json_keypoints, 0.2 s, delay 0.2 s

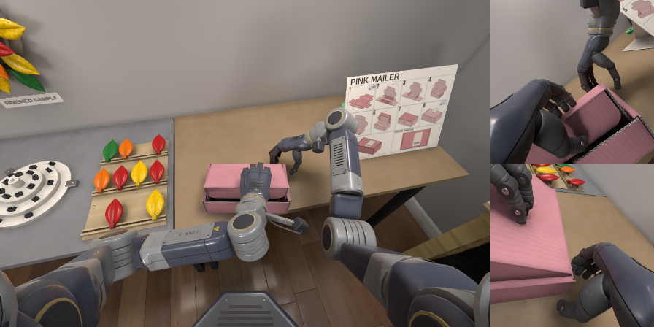R 542 -129 849, -24 14 -96, 50 86 0, 50, tips 15 14 124, 21 79 125, 4 79 125, -12 80 122, -28 82 109. L 432 -48 908, 45 -7 -89, -88 12 -45, 50, tips 15 -15 125, 21 -80 126, 4 -80 126, -13 -75 122, -28 -76 109. Base. Head 0 52. Camera 109 0 1431, 61 0 -79, 0 -100 0
{"right": {"points": [570.5, -145.8, 964.8, 524.1, -159.5, 849.5, 559.3, -99.0, 849.4], "thumb": [15.2, 14.3, 124.0], "index": [20.8, 79.3, 125.2], "middle": [4.2, 79.4, 125.2], "ring": [-12.2, 79.7, 121.6], "little": [-27.6, 81.6, 109.0]}, "left": {"points": [378.7, -40.4, 1014.6, 401.4, -44.0, 891.7, 463.5, -52.8, 923.5], "thumb": [15.3, -14.5, 124.7], "index": [21.1, -80.1, 125.6], "middle": [4.1, -79.6, 125.6], "ring": [-12.6, -75.0, 121.8], "little": [-27.7, -75.9, 109.1]}, "base": [0.0, 0.0, 0.000], "head": [0.001, 0.909]}

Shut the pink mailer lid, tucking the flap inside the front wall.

{"right": {"points": [570.3, -146.1, 964.9, 523.9, -159.9, 849.6, 559.2, -99.2, 849.5], "thumb": [15.3, 13.9, 124.0], "index": [20.7, 79.5, 125.2], "middle": [4.2, 79.5, 125.2], "ring": [-12.3, 79.5, 121.6], "little": [-27.7, 81.6, 108.9]}, "left": {"points": [388.2, -43.7, 1020.6, 396.7, -44.3, 897.4, 451.7, -52.2, 915.0], "thumb": [15.3, -15.5, 124.7], "index": [21.1, -78.1, 125.6], "middle": [3.7, -76.7, 124.7], "ring": [-12.6, -74.0, 121.8], "little": [-27.7, -75.8, 109.1]}}
